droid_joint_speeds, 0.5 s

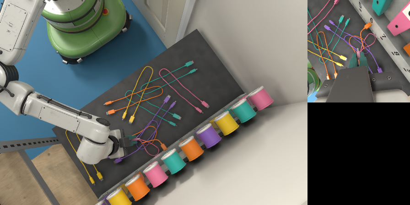R joints 69 81 -102 99 98 -55 -40, 866 -139 97, 22 45 -86, 90 -43 0, 10. Torso joints 439. Base. Camera 877 -49 1124, -8 6 -100, 58 81 0

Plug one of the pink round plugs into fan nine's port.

[0.03, 0.06, -0.15, 0.24, -0.58, 0.28, 1.15, 1.00, 0.002, 0.000, 0.000, 0.000]
